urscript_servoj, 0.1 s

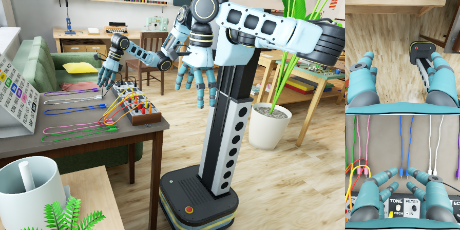R joints 15 18 -14 110 17 -96 108, 519 -216 124, 40 3 -91, 3 -100 -1, 17, tips 18 -17 131, 19 16 131, -19 17 131, -19 -17 131. L joints 90 88 -77 123 -83 101 -55, 368 362 291, 0 0 -100, 0 -100 0, 112, tips 19 66 131, 19 -66 131, -19 -66 131, -19 66 131. Torso joints 758. Base. Camera 699 867 525, -42 -79 -46, -90 43 8
servoj([0.2673, 0.3220, -0.2487, 1.9260, 0.2965, -1.6798, 1.8851]) # right
rq_move(216) # right
set_thumb([0.018, -0.017, 0.131]) # right
set_index([0.019, 0.016, 0.131]) # right
set_middle([-0.019, 0.017, 0.131]) # right
set_ring([-0.019, -0.017, 0.131]) # right
servoj([1.5745, 1.5427, -1.3518, 2.1425, -1.4504, 1.7573, -0.9596]) # left
rq_move(0) # left
set_thumb([0.019, 0.066, 0.131]) # left
set_index([0.019, -0.066, 0.131]) # left
set_middle([-0.019, -0.066, 0.131]) # left
set_ring([-0.019, 0.066, 0.131]) # left
set_torso([0.758])
set_base([0.000, 0.000, 0.0000])

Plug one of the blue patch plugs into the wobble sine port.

servoj([0.5079, 0.2343, -0.3010, 1.5589, 0.3431, -1.8577, 1.8536]) # right
rq_move(215) # right
set_middle([-0.019, 0.016, 0.131]) # right
servoj([1.5743, 1.5436, -1.3519, 2.1425, -1.4491, 1.7573, -0.9602]) # left
